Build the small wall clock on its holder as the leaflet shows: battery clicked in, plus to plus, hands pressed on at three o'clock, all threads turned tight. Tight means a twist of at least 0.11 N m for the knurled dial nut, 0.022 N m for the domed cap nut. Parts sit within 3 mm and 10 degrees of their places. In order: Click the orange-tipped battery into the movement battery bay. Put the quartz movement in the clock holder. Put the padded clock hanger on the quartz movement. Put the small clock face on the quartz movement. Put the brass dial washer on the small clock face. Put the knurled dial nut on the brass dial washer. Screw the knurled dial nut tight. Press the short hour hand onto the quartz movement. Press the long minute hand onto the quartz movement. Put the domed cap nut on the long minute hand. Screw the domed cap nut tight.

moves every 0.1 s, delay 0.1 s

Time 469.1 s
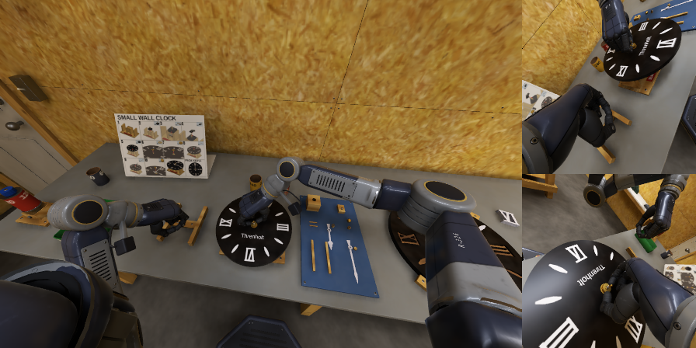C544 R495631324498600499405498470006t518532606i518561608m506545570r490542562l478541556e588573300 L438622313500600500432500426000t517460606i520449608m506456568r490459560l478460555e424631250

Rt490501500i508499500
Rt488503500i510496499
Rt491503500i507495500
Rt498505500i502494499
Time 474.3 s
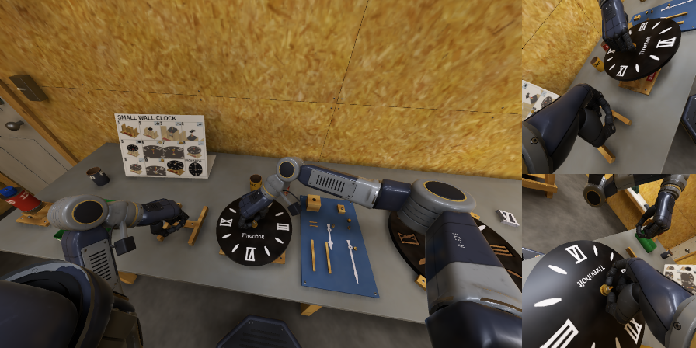C544 R495631324498600500405498470002t510535607i523558609m506545570r490542562l478541556e588573300 L438622314500600500432500426000t517460606i520449608m506456568r490459560l478460555e424631250

Rt508506496
Rt507507496
Rt503498500i500502500
Rt502497499i499505500
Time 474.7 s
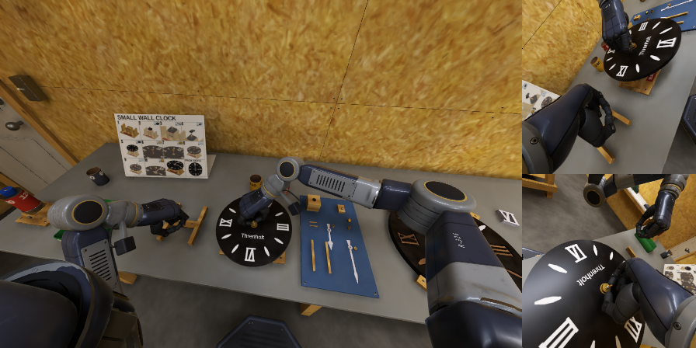C544 R495631324498600500404498470004t516533607i518560608m506545570r490542562l478541556e588573300 L438622313500600500432500426000t517460606i520449608m506456568r490459560l478460555e424631250

Rt501497500
Rt497498500i503503500
Rt492500500i508499500
Rt488502500i511496500
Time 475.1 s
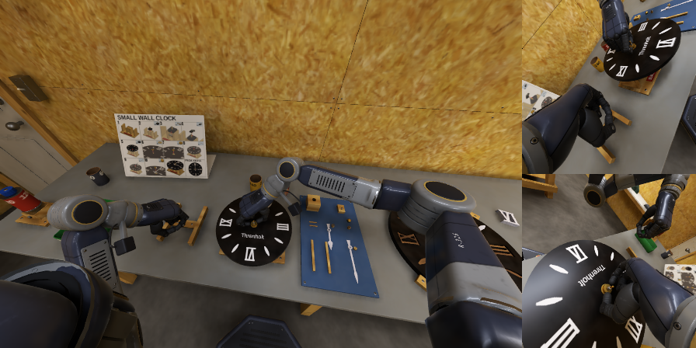C544 R495632324498600499405498470009t517530607i518564608m506545570r490542562l478541556e588573300 L438622313500600500432500426000t517460606i520449608m506456568r490459560l478460555e424631250

Rt490503500i508495500
Rt496505500i503494499
Rt503508499i498492498
Rt506509498i495491497
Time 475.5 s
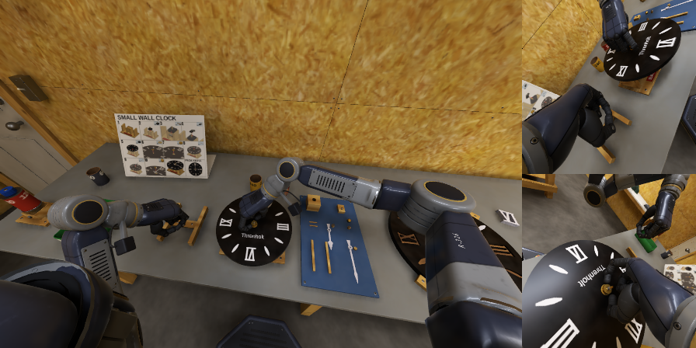C544 R495632324498600499405498470004t505533607i529559608m506545570r490542562l478541556e588573300 L438622314500600500432500426000t517460606i520449608m506456568r490459560l478460555e424631250

Rt507506498
Ri495494497
Rt506504497
Rt507504497i495494496
